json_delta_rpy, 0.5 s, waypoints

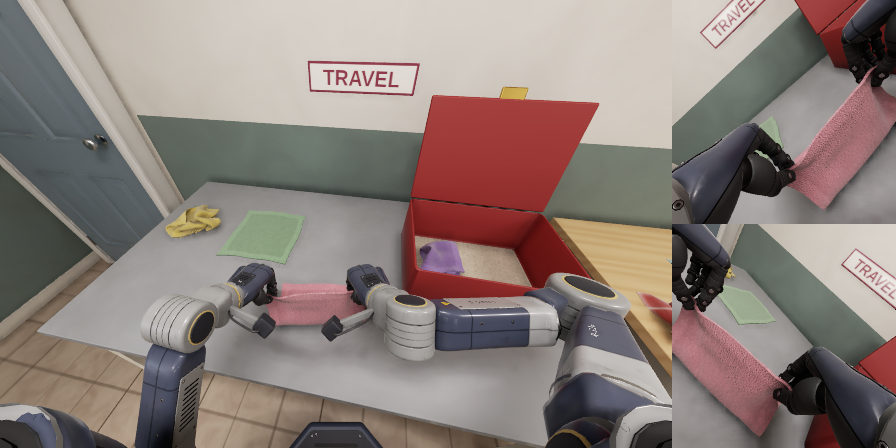R 399 -46 921, 22 6 -97, 94 25 22, 0, tips 18 44 124, 22 56 127, 3 46 125, -13 47 122, -28 49 109. L 402 157 920, 21 -6 -98, -94 25 -22, 0, tips 16 -37 125, 22 -50 125, 8 -49 126, -13 -47 122, -28 -49 110. Base. Head 0 42. Camera 116 0 1406, 74 0 -67, 0 -100 0

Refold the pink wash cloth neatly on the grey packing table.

{"right": {"position": {"x": 49.7, "y": -5.0, "z": -48.6}, "rotation": {"roll": -2.8, "pitch": 9.5, "yaw": -0.2}, "thumb": {"thumb_x": 1.7, "thumb_y": 33.5, "thumb_z": -19.2}, "index": {"index_x": -3.2, "index_y": -23.7, "index_z": -10.5}, "middle": {"middle_x": 1.9, "middle_y": -9.2, "middle_z": -5.4}, "ring": {"ring_x": 0.0, "ring_y": 0.8, "ring_z": 0.0}, "little": {"little_x": 0.0, "little_y": 0.6, "little_z": 0.0}}, "left": {"position": {"x": 63.3, "y": -3.7, "z": -46.6}, "rotation": {"roll": 2.7, "pitch": 9.2, "yaw": 0.2}, "thumb": {"thumb_x": 3.9, "thumb_y": -37.4, "thumb_z": -19.4}, "index": {"index_x": -3.5, "index_y": 20.4, "index_z": -9.9}, "middle": {"middle_x": -3.0, "middle_y": 12.1, "middle_z": -6.7}, "ring": {"ring_x": 0.0, "ring_y": -0.7, "ring_z": 0.0}, "little": {"little_x": 0.2, "little_y": -0.5, "little_z": -0.1}}, "base": {"forward": -0.1, "left": 0.2, "turn_left": 0.0}}
